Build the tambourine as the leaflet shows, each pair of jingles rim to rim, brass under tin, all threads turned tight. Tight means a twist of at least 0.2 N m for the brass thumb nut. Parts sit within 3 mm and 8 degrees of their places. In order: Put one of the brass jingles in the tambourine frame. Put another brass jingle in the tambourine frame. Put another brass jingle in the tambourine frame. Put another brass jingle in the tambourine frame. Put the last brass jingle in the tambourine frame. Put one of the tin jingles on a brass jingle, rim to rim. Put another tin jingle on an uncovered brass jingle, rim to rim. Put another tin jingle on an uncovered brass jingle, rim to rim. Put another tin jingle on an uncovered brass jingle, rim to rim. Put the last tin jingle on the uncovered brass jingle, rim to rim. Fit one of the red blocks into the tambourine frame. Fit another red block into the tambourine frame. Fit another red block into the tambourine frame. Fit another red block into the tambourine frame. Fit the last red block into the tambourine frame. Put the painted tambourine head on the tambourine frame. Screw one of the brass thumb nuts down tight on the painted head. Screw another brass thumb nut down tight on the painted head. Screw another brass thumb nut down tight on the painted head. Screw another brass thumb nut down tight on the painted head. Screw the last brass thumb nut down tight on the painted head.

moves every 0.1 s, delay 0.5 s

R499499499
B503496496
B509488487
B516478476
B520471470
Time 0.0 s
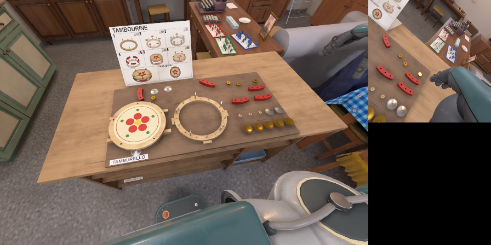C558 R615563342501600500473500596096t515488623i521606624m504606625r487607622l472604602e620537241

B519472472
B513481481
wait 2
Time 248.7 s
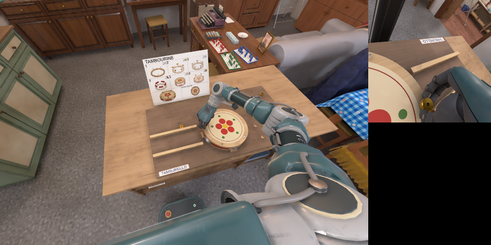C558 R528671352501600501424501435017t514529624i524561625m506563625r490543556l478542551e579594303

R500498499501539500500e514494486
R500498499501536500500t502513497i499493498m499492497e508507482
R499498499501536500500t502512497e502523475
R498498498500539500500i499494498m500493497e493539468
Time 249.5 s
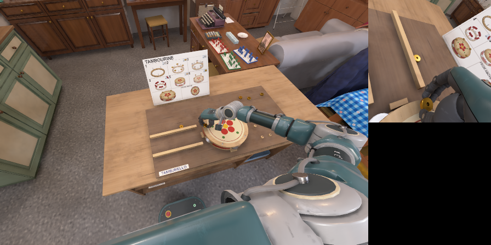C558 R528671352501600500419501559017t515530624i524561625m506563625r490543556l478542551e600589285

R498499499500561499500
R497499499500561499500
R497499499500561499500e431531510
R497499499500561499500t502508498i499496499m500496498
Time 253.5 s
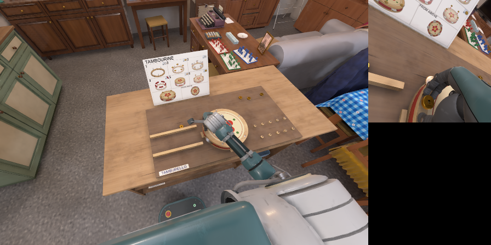C558 R529672352502600499497501600031t515524625i524570625m506569625r490540566l479539559e576625261

R500497502500456501500e499478533
R501496503500453501500
R500496502500447502500
R499497501500442502500
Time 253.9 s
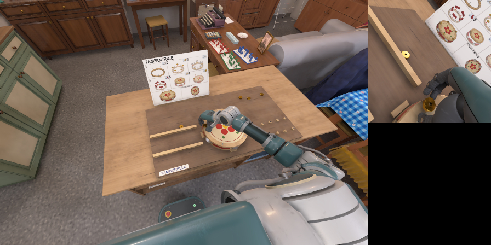C558 R528672351502600499430502572031t515524625i524570625m506569625r490540566l479539559e594607272

R499497502500440501500
R499498502500440501500
R499497502500440500500
R499498500500440500500
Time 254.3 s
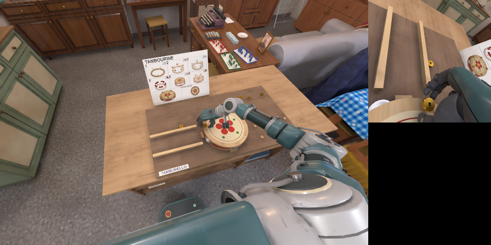C558 R528671351502600500401502517031t515524625i524570625m506569625r490540566l479539559e595598284

R499498500500440499500e457489533
R500498500500444499500
R500498501500454499500
R500498501500468499500
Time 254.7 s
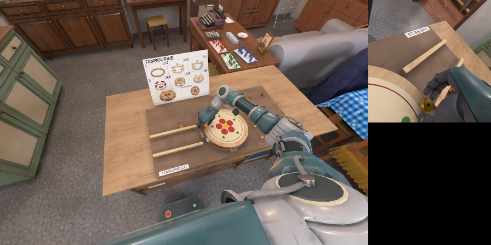C558 R529671351500600500427500432031t515524625i524570625m506569625r490540566l479539559e576600301

R499498500500484499500
hold
hold
hold
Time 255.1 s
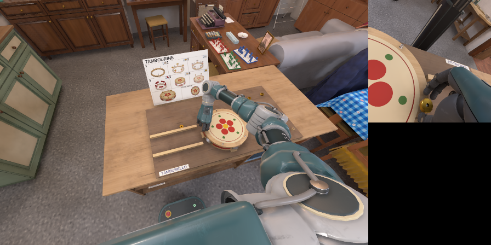C558 R529671351500600500487500401031t515524625i524570625m506569625r490540566l479539559e566597309

hold
R499499500501501500500t500502500i500498500m500499500
Rt500506500i500495500m500496500
R500500499501501500500i500495500
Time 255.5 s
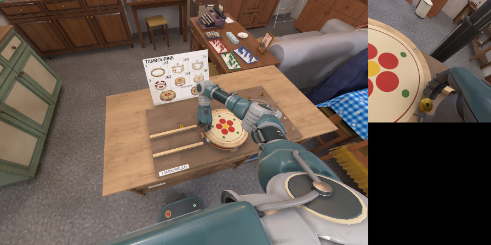C558 R529671352500600500508499400031t515524625i524570625m506569625r490540566l479539559e561596311

R500500499500502500500t500505500i500495500m500496500
R500499499500505500500t500500499i500496500m500496501
R500499498500510500500t501508498i499497499m500498499
R500499498500520500500t502516495i499494497m500495497r500500497l500500497
R500498499500532500500t502518495i499494498m500495497l501500497
R499498498500545500500t502517495i499493498m500494497r500500497
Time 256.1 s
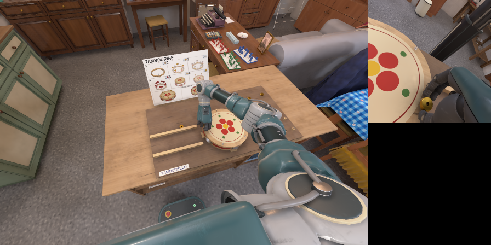C558 R529671352500600500507500400023t515528625i524566625m506566625r490540566l479539559e561596311

R499497498501555500500t503520493i498491497m499491496r500500497l501501498e535505478
R499497498501560500500t503521493i498490497m499490496l500500498
R499497498500561500500t503523491i498489496r500500497l500500498
R498498498500561501500m500489495r500500497l500500498
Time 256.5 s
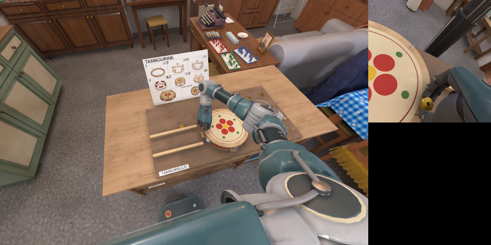C558 R529671352500600500492500400018t515530624i524563625m506564625r490540565l479539559e563597310

R498497499501560501500i498488496m500488495l500501498
R498497499501557500500t503522492r500501498l500501498
R499497500501554500500e532490471
R499498500501551500500t503521493i499489497m499489496r499501499l500501499e523495473
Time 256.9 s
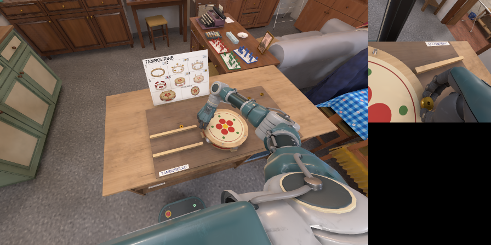C558 R529671352501600501430501429017t515532624i523563625m506564624r491540561l479540555e575599302

R499498499501548500500t503520493i499490497m499490496r499501499l500501499e511511468
R499498498501546500500t503518494i499491497e497530461
R499499498501547500500t503516495m500491497r500501499e487538461
R500499499501549499500t502515495i498492497r500501499
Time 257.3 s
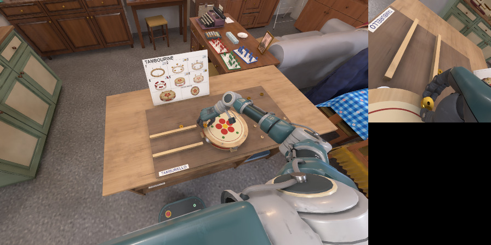C558 R529671352502600499401502511016t514532624i523562625m507564624r491540558l479541552e594599284

R499498500501552499500i498493498m500492497r500502499
R499498500501556499500t502514496m499492497e447549470
R499498500501560499500
R499499499501561498500t502515496
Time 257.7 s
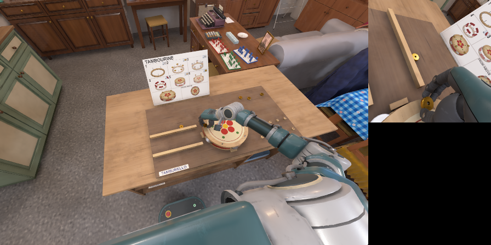C558 R529671352501600499423501564017t514532624i524562625m506564625r490541557l478542551e596604275

R499498500500562498500e425529502
R499499499500562498500e430518514
R499499499499561498500t501514496i499493498m500493498e443506528
R499499499499561498500t501513496m500494498e449499535
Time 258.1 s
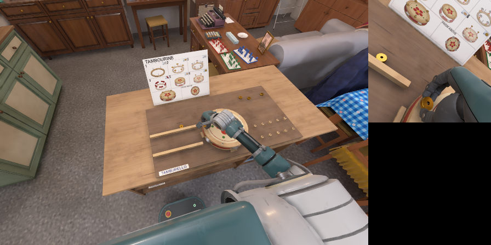C558 R529671352499600499493501600017t515531624i523563625m506564625r490543556l478542551e576625259

R499499499499561498500i499494498
R498500498500561499500t501512497m500495498
R498500498500560499500i500496499e440483533
R499499499500558500500e435476532
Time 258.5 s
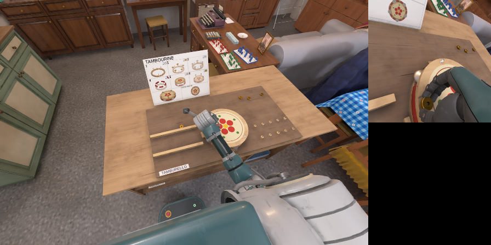C558 R529671352499600500562501578017t515531624i523562625m506564625r490543556l478542551e555633260

R499500498499552500500e438470532
R499500498499542499500e454471529
R500499499499530499500t502511497e474476524
R500499499500516499500t502510497m500495498
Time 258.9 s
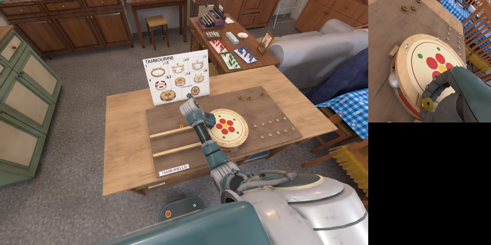C558 R529671352500600500600500506017t515530624i523562625m506563625r490543556l478542551e534632273

Rt502509497i499496499
hold
Rt501511497
Rt501511497
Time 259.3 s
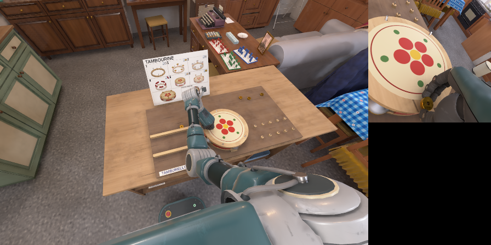C558 R529671352500600500579500439017t515531625i524562625m506564625r490543556l478542551e511622284

R500499499500499500500t500505499i499498499m500498499
R500499498500498500500t500499500i500501500m500501500
R500499498500493500500t500499500m500501500
R499499498501488500500t500498500i500502500m500502500e507508491
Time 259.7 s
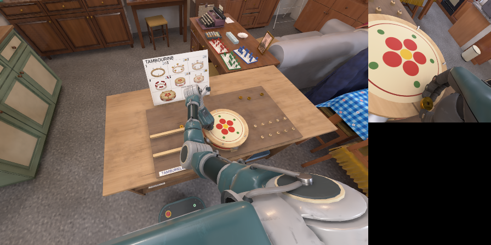C558 R529671352501600499570499429018t515530624i524562625m507564625r490543556l478542551e508619287

R499499498501477500500t500498500i500503500m500503500e520517484
R499499498500466500500t500496500i500504500m500504500e536524478
R499500498500454500500t500497500i500504500m500502500r500499501l500499501e550527473
R498500498500445500500m500501500r500500503l500498504
R498500497500441500500r500499504l500499503e552520464
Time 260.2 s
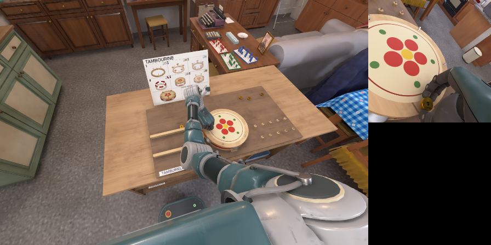C558 R529671351501600499573499431021t515528624i524563625m507565625r490543556l478542551e508619286

R498499498500440501500r500497505l501499505
R500499499500440500500r500498505e566507472
R501499500500440500500r500499505l501499504
R502499500500440501500l500500502e575491482
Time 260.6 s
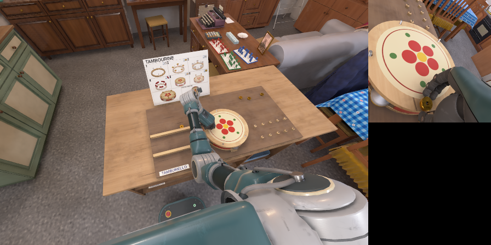C558 R529671352501600500595499468028t515525624i524568625m507569625r490543556l478541551e521628278

R501498500500440501500r500500502l500500502
R501497500501440501500l500500501
R501497501501440501500e573462505
R501497502501441502500
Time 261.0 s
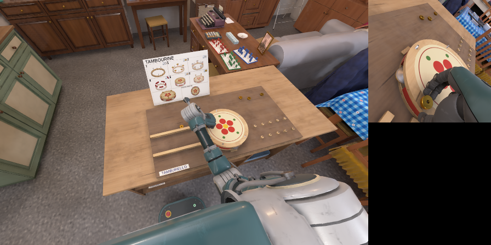C558 R529671352501600500588499547029t515525624i524569625m507569625r490540562l479539557e543634265

R501497503500442502500
R500496503500446502500
R500495503500452502500
R499496502500456502500
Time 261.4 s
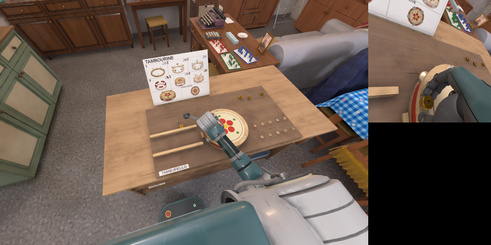C558 R529671352502600499515500599029t515525624i524569625m507569625r490540566l479539560e578624261

R500496502501457502500e507471532
R501497502501458501500e498481529
R501496502501456501500
R499497501500449501500
